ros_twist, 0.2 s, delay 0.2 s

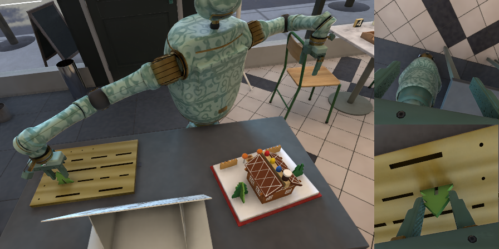R 10 -763 56, 0 0 -100, -51 -86 0, 39. L 298 433 200, 0 0 -100, 88 -48 0, 110. Base. Camera 736 -600 763, -61 40 -69, 60 80 -7

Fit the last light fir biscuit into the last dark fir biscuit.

right_twist: {linear: {x: 0.055, y: 0.061, z: 0.099}, angular: {x: -0.01, y: 0.00, z: 0.17}}
right_gripper: {position: 0.038}
left_twist: {linear: {x: 0.000, y: 0.000, z: 0.000}, angular: {x: 0.00, y: 0.00, z: 0.00}}
left_gripper: {position: 0.110}
cmd_vel: {linear: {x: 0.000, y: 0.000}, angular: {z: 0.00}}
